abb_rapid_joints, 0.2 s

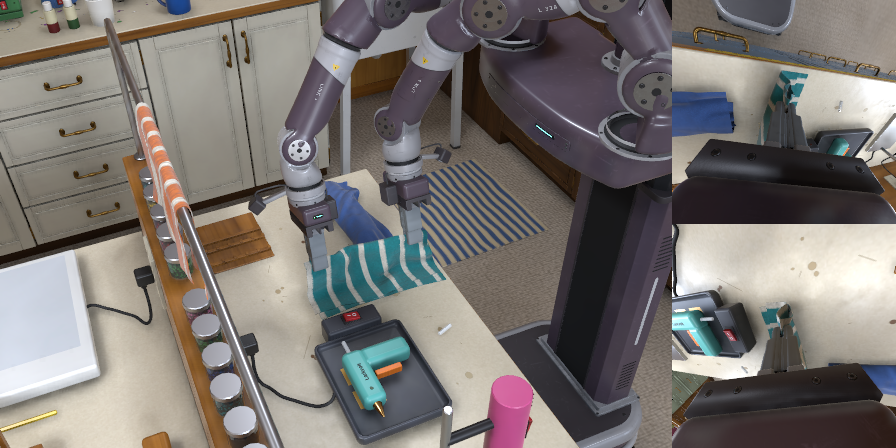R joints -14 74 -4 77 -149 -33 -13, 538 -8 876, 0 28 -96, 2 -96 -28, 3. L joints -41 34 61 59 -20 39 59, 353 -3 875, -1 29 -96, -2 96 29, 3. Torso joints 813. Base. Camera 823 925 1780, -25 -72 -64, -93 36 -4
T_ROB_R: MoveAbsJ [-13.9,74.3,-3.9,76.6,-149.3,-32.7,-13.2], vmax, fine, tool0;
T_ROB_R: g_MoveTo 2.7;
T_ROB_L: MoveAbsJ [-41.1,33.7,61.3,59.5,-19.8,39.1,59.1], vmax, fine, tool0;
T_ROB_L: g_MoveTo 2.5;
Set_torso [812.6];
Set_base [0.0,0.0,0.0];

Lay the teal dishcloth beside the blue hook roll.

T_ROB_R: MoveAbsJ [-12.4,76.0,-3.3,75.4,-148.2,-32.1,-16.0], vmax, fine, tool0;
T_ROB_R: g_MoveTo 4.3;
T_ROB_L: MoveAbsJ [-42.5,38.2,59.9,56.3,-19.4,39.4,60.2], vmax, fine, tool0;
T_ROB_L: g_MoveTo 3.9;
